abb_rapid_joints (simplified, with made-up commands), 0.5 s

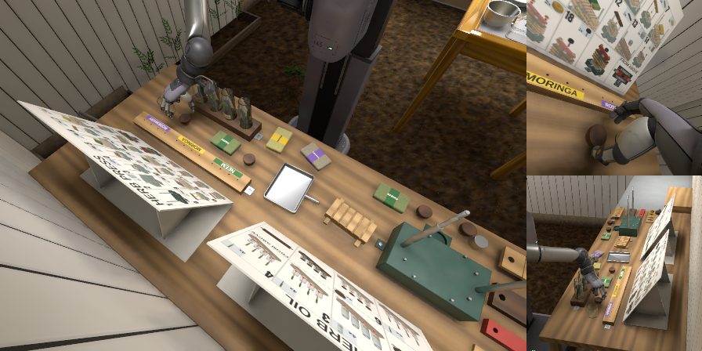R joints 123 52 46 104 66 67 -88, 551 -253 52, 0 0 -100, 82 -58 0, 50, tips 13 8 105, 20 70 105, 5 71 105, -8 34 55. Torso joints 659. Base. Camera 863 277 652, -40 -28 -87, -58 82 0
MoveAbsJ [123.4,52.5,46.5,104.2,66.2,66.8,-88.4], v10, fine, tool0;
g_MoveTo 50.4;
Set_thumb [12.8,7.7,104.6];
Set_index [19.9,70.5,105.2];
Set_middle [4.8,70.8,105.0];
Set_ring [-8.2,33.9,55.3];
Set_torso [659.1];
Set_base [0.0,0.0,0.0];

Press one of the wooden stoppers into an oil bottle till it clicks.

MoveAbsJ [122.1,52.8,46.8,104.4,65.1,66.5,-87.7], v20, fine, tool0;
g_MoveTo 50.0;
Set_thumb [13.0,7.6,104.1];
Set_index [19.9,70.3,105.2];
Set_middle [4.7,71.4,105.1];
Set_ring [-8.2,34.0,54.7];
Set_base [0.0,0.1,0.0];
